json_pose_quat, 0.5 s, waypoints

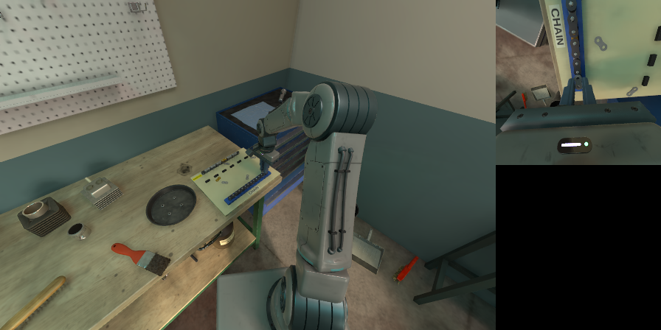R 561 4 66, 0 0 -100, 80 59 1, 13. Base. Camera 5 141 643, 71 -8 -70, -11 -99 0
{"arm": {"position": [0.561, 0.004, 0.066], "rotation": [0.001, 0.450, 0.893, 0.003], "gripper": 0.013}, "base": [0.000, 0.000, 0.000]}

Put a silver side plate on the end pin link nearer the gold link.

{"arm": {"position": [0.558, 0.008, 0.057], "gripper": 0.000}}
